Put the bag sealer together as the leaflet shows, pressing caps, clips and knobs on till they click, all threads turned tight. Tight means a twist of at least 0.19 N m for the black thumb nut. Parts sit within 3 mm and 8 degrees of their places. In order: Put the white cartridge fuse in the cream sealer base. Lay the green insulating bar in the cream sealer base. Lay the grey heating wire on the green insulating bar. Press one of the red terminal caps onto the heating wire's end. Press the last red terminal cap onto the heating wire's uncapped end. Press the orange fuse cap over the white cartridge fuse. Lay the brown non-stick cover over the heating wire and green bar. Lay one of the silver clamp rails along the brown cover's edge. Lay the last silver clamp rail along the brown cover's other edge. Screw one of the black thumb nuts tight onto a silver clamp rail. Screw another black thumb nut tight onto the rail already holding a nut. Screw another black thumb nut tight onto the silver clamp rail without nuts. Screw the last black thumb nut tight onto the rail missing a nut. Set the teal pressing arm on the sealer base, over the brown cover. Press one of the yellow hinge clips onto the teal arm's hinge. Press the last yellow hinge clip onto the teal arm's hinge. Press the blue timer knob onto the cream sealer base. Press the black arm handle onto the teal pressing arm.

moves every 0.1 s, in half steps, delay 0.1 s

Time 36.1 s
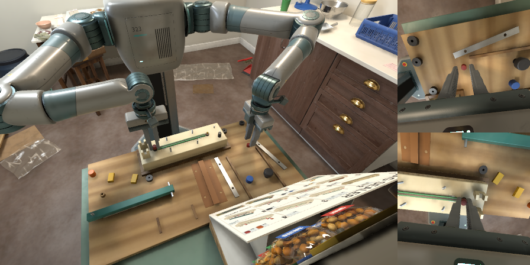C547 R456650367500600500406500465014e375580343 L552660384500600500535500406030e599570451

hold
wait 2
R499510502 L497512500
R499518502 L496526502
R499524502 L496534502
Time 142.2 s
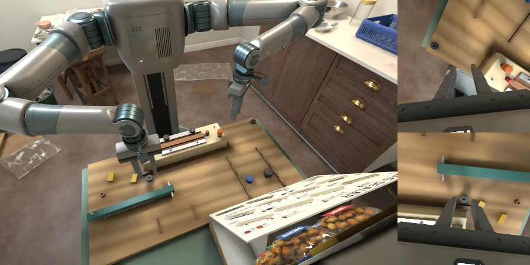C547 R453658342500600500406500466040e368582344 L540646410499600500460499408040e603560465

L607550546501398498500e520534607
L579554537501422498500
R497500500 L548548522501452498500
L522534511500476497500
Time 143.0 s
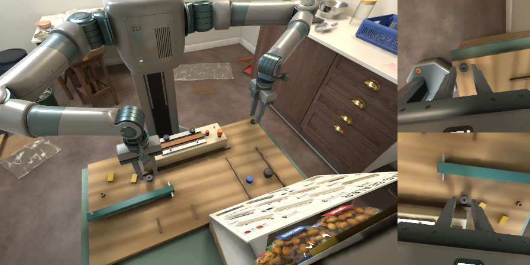C547 R453660342500600500406500465040e369583344 L563660420500600500535500406040e607569489

hold
hold
R497498500 L497496500
R496498499 L496496499
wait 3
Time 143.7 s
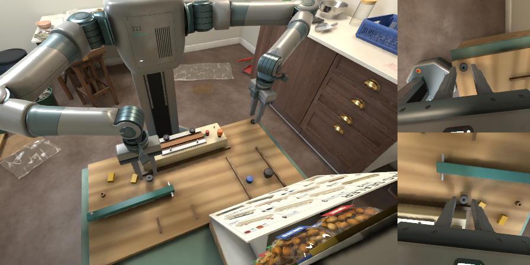C547 R453659342500600500406500465040e368583344 L563660419500600500534500406040e607569488

R497512500
R497526500
R496534502
R499528502
R499516502
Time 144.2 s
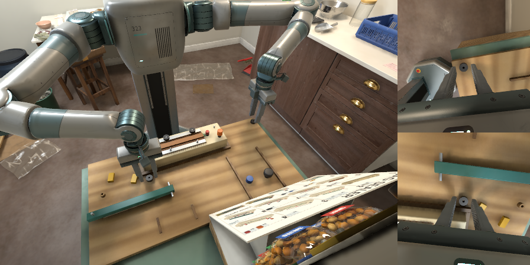C547 R453663342500600500406500465040e368585344 L563660419500600500534500406040e607569488

R499506502498500499460
hold
hold
hold
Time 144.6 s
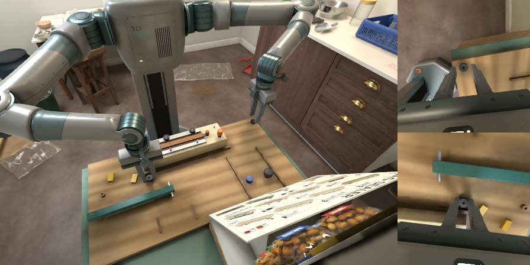C547 R453665342500600500406500465024e368586345 L563660419500600500534500406040e607569488

R499496502
R499484502
R499466502
R503436507500494500500
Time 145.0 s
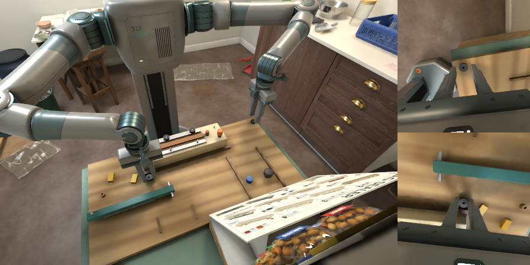C547 R453664342500600500406500465024e368586345 L563660419500600500534500406040e607569488

R511412515500482500500
R530406541502452501500
R551418566502422501500
R566442583502400501500
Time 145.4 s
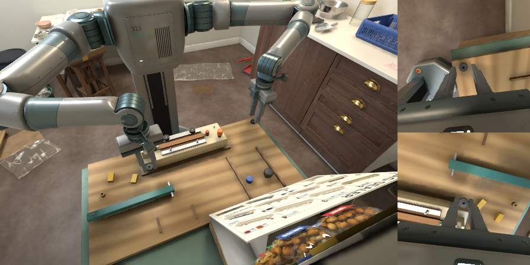C547 R456650346500600500414500449024e370579344 L563660419500600500534500406040e607569488

R570462588500396500500e586476490
R561478580500406500500e579486495
R548488563500424500500e564492496
R530500541501450498500e542502500
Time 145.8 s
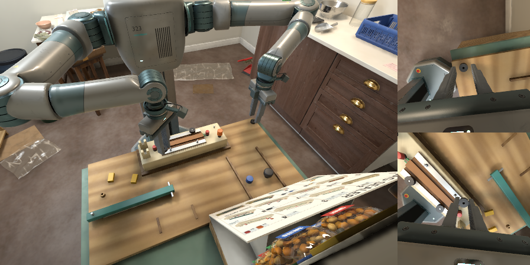C547 R468643361499600499459499409024e384574342 L563660420500600500534500406040e607569488

R515506523501472498500
R503512510
R499512504
R499510502
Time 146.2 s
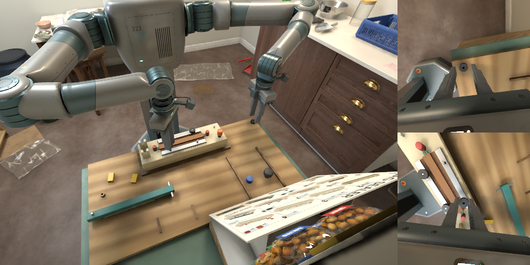C547 R471644365500600500476500403024e390574342 L563660419500600500534500406040e607569488

hold
R497500500
hold
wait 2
R497500500
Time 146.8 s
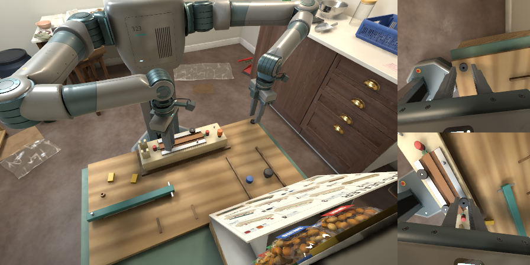C547 R472646365500600500476500403024e390575342 L563660419500600500534500406040e607569488

R498502499
R498506499
R497510500
R498514503
R498516503500508500500
